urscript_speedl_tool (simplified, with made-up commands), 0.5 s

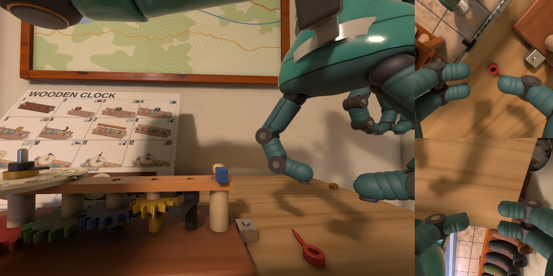R 280 -10 223, -1 100 0, 97 1 26, 27, tips 0 -23 129, 12 21 131, -12 21 131. L 105 42 118, -6 100 -3, -64 -1 77, 26, tips 0 22 129, 12 -21 130, -12 -21 130. Base. Camera 123, 0 -2 100, 100 0 0

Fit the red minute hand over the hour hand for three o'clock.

right: speedl(in_tool([-0.005, 0.031, 0.000, 0.01, 0.00, -0.08]), a=5)
right: rq_move(199)
right: set_thumb([0.000, 0.000, 0.000])
right: set_index([0.000, 0.000, 0.000])
right: set_middle([0.000, 0.000, 0.000])
left: speedl(in_tool([-0.042, 0.032, 0.100, -0.01, 0.02, 0.00]), a=5)
left: rq_move(200)
left: set_thumb([0.000, -0.005, 0.002])
left: set_index([0.000, -0.002, -0.001])
left: set_middle([0.000, -0.002, -0.001])
set_base([0.000, 0.000, 0.000])
